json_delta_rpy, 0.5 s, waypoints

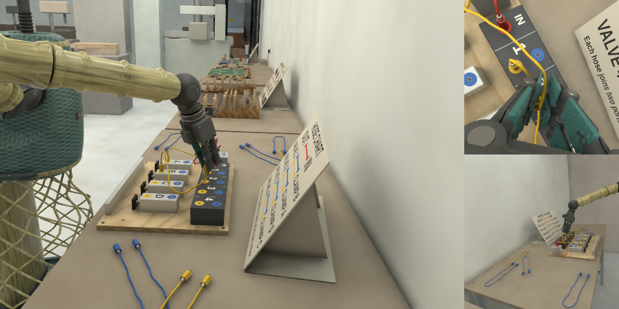R 701 -353 124, 29 26 -92, 68 -73 0, 12. Base. Camera 747 -1374 501, 2 94 -33, 100 -1 3

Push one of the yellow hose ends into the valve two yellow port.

{"arm": {"position": {"x": 1.4, "y": 0.5, "z": 2.2}, "rotation": {"roll": -0.3, "pitch": 0.2, "yaw": 0.0}, "grip": 0.06}}
